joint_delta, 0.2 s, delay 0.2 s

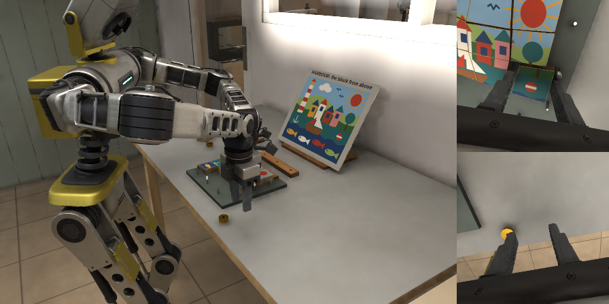R joints 101 41 -117 107 -88 69 30, 419 -171 86, 0 0 -100, 56 -83 0, 45. L joints 74 11 -91 83 76 -94 105, 418 20 42, -7 15 -99, 51 -84 -17, 53. Torso joints 430. Base. Camera 468 -977 601, -8 90 -42, 100 7 -5

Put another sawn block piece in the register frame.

L494517505520508492525500 B500500500
